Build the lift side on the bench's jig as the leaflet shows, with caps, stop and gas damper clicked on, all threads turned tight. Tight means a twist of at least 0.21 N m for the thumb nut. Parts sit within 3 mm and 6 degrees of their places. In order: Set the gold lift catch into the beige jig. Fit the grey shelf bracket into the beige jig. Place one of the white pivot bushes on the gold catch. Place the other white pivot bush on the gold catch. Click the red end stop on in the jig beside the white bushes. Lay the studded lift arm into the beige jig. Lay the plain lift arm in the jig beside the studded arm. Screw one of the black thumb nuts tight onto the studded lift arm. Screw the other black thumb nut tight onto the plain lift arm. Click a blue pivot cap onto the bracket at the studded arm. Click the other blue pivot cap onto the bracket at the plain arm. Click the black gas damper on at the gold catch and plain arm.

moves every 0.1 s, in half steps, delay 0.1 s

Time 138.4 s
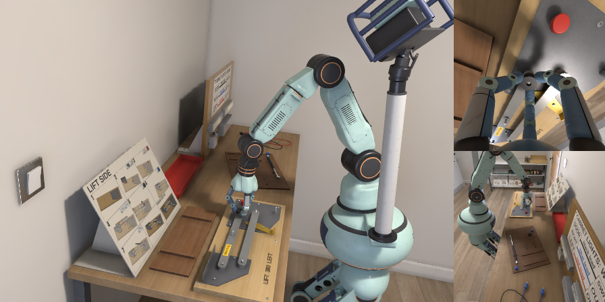C522 R529685560497600502596503472022t500480646i517508646m484510645e585556573

R500498500500614500500i475488484m521485486
R500498500500612500500
R500498500500612500500
R500498500500612500500
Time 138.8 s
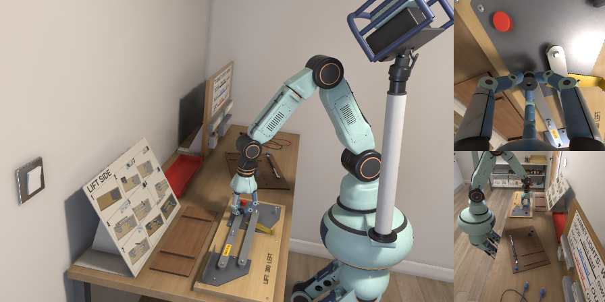C522 R529685560500600503534503406022t500481646i516509646m484510645e584556572

R500498500500614500500
R500498500500612500500
R502498500500612500500
R502498502500612500500
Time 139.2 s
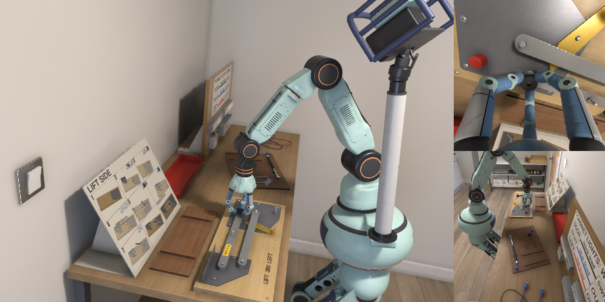C522 R529685560502600502453503412022t500481646i516509646m484510645e583557572

R502498502500612500500
R502498500500612500500
R502498502500612500500t500519490i475487484m522484485
R502498502500612500500
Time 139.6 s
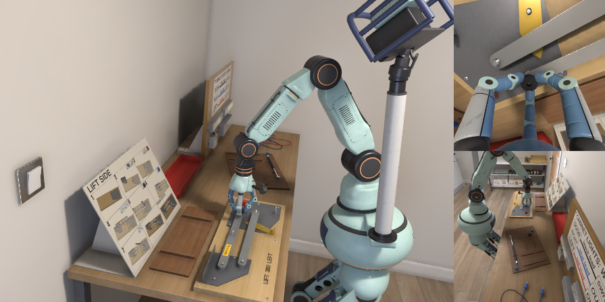C522 R529685560503600500403503476022t500481645i516509646m484511645e583557573

R502498500500612500500
R504498503500612500500
R504498503500612500500
R504498501500612500500
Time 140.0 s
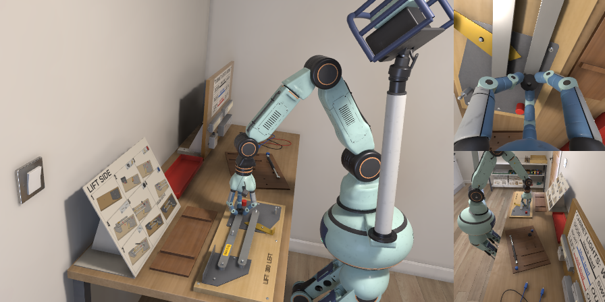C522 R529685560502600497417503556022t500481646i516509646m484510645e583557574

R504496501500612500500i474488484m521483485
R504496501500612500500
R504498501500612500500
R504496499500610500500
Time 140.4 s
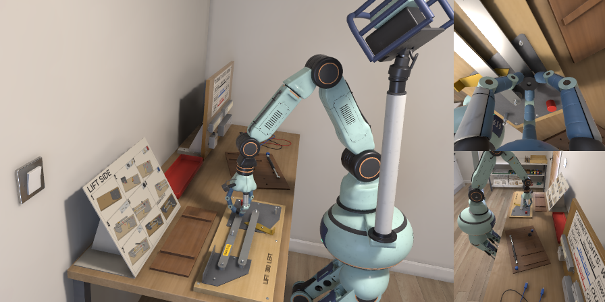C522 R529685560500600497476503597022t500481646i516509646m484510645e584556574

R504496499500612500500
R504496499500614500500
R504496499500612500500
R504496499500602500500t500515493i480491489m517487490
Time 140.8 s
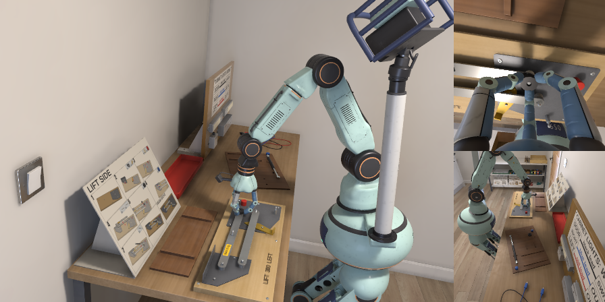C522 R529685560497600498565503576022t500481646i516509646m483510645e585556574

R502496498500562500500t500505498i493497497m506496497
R502496498500510500500t500499500i501501500m499501500
R502498498500452500500t500497500i503502500m497502500
R502498498500410500500t500496500i504502500m496502500
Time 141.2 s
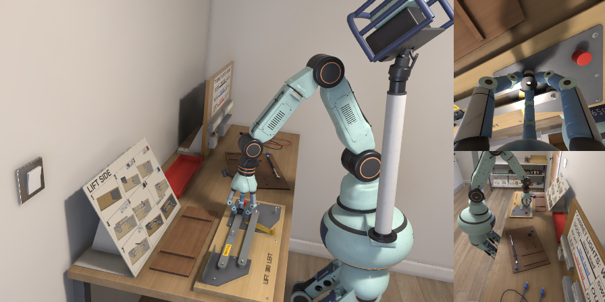C522 R529685560497600499591503540025t500479646i517510646m482510646e585556573

R502498500500392500500t500495500i506503500m495503501
R500500500500388500500
R498500500500388500500i503502500
R498500500500390500500
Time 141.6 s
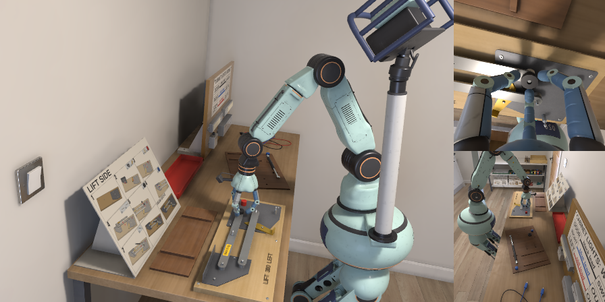C522 R529684560498600498540503592036t500473647i523513646m478513646e585556574

R500500502500390500500
R500502502500388500500
R500500500500388498500
R500500498500388498500
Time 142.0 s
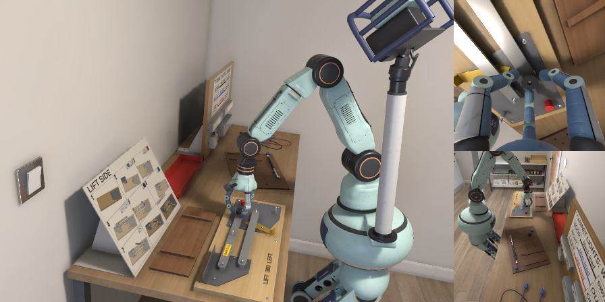C522 R529684560500600497469503595038t500473647i524514646m477513647e584556574

R498500500500388500500
R500500500498388500500
R500500500500390500500
R500500500500390500500
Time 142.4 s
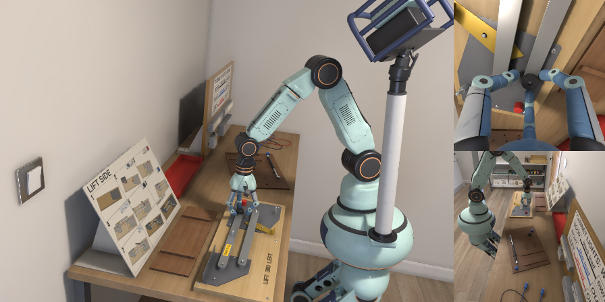C522 R529685560502600498409503541038t500473647i524514646m477513647e583557573

R500500500500390500500
R500500500500388498500
R500500500500390498500
R500500498500388500500
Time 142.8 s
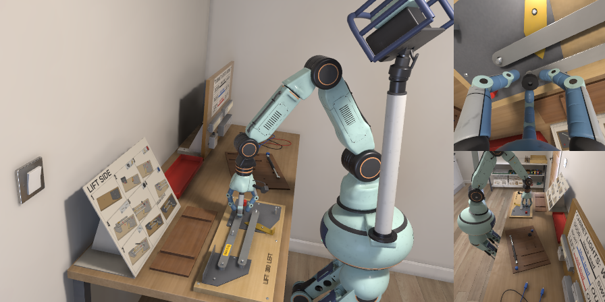C522 R529684560503600501413503451038t500473647i524514646m477513647e583557573

R500500498500388500500
R500500500500388500500
R500500500500390500500
R500500500500390500500
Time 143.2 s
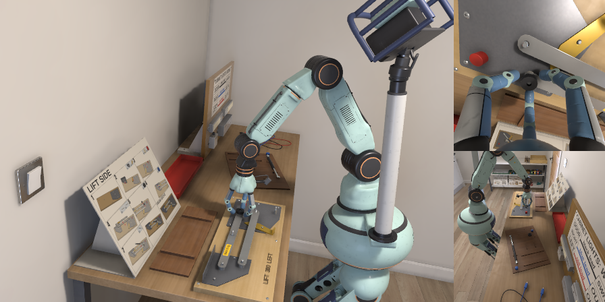C522 R529685560502600503468503405038t500473647i524514646m477513647e584557572

R500500500500388500500
R500500500500390500500
R500500500500390500500
R500500500500388500500t500505500i496498500m504497500
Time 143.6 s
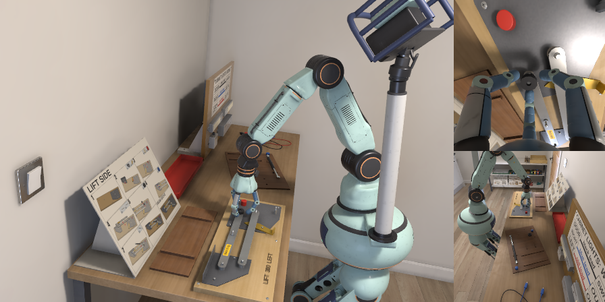C522 R529685560499600503557503418038t500473647i524514646m477513647e584556572

R502500500500390500500
R502500500500396500500t500505500i496498500m505497500
R500500500500436500500t500505500i496497500m505498500
R500500500500476500500t500500499i496497500
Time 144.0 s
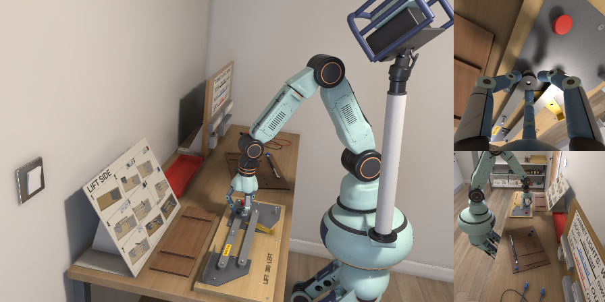C522 R529685560497600502597503476031t500476647i521512646m480511647e585556573

Rt500503499i497498499m504498498
Rt500508496i492495495m511494494
R500500500500508500500t500514494i486492492m516491491
R500498500500548500500t500515493i484491491m519489489
